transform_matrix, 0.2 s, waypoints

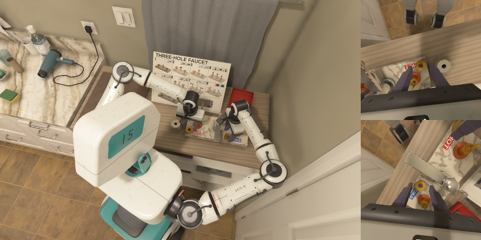R 510 -188 74, 1 0 -100, 69 73 1, 57. L 431 6 73, 0 0 -100, -29 96 0, 56. Base. Camera -54 -275 1115, 41 29 -86, 56 -83 -1
right matrix: -0.727 0.687 0.006 0.510 0.687 0.727 0.005 -0.188 -0.001 0.008 -1.000 0.074; gripper: 0.057
left matrix: -0.958 -0.285 0.000 0.431 -0.285 0.958 0.000 0.006 0.000 0.000 -1.000 0.073; gripper: 0.056
base: 0.000 0.000 0.000

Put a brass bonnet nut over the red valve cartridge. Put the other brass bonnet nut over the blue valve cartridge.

right matrix: -0.727 0.687 0.006 0.510 0.687 0.727 0.005 -0.188 -0.001 0.008 -1.000 0.063
left matrix: -0.958 -0.287 0.000 0.431 -0.287 0.958 -0.001 0.006 0.000 -0.001 -1.000 0.063
